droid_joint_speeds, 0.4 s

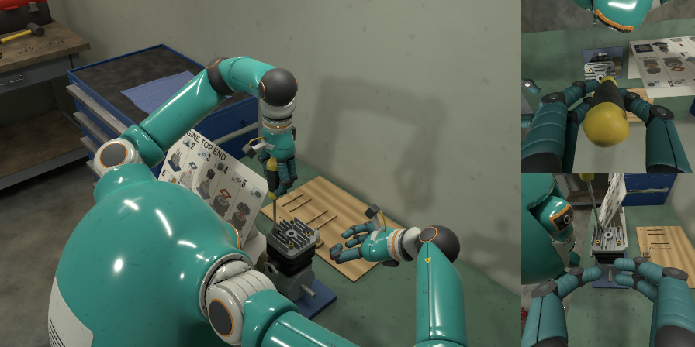R joints 3 97 26 122 -28 68 -156, 320 -217 287, -7 83 -56, 100 7 -1, 16, tips 0 -17 129, 12 16 130, -12 16 131. L joints 130 31 -53 103 -61 107 -167, 281 -54 372, 2 0 -100, 12 99 0, 17, tips 0 20 145, 12 -20 146, -12 -8 146. Torso joints 445. Base. Camera -285 -659 1017, 52 61 -60, 76 -65 0

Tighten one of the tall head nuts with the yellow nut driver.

[0.00, 0.00, 0.01, 0.00, 0.00, 0.00, 0.00, 0.88, 0.000, 0.000, 0.000, 0.000, 0.000, 0.000, 0.000, 0.000, 0.000, 0.13, 0.10, -0.18, -0.01, 0.10, -0.15, 0.82, 0.74, 0.000, 0.021, 0.001, 0.000, -0.015, 0.000, 0.000, -0.042, 0.000, -0.001, 0.000, 0.000, 0.000]
